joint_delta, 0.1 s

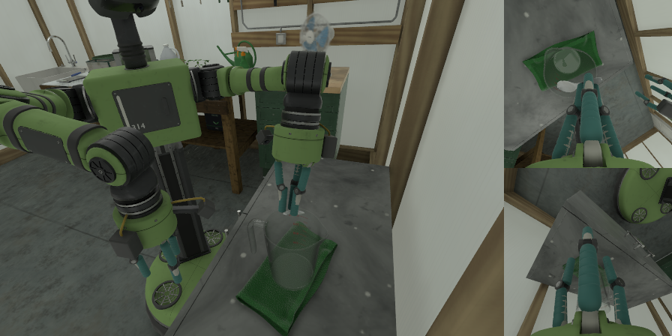R joints 108 8 -114 64 -64 79 -65, 559 -35 155, 0 0 -100, -91 -41 0, 59. L joints 96 42 -80 78 96 -87 78, 588 202 226, 20 -23 -95, 62 -73 31, 12. Torso joints 683. Camera 899 27 540, -79 28 -54, 37 92 -7

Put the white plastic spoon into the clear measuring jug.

R500499500498500500499500 L483504498504493517495495
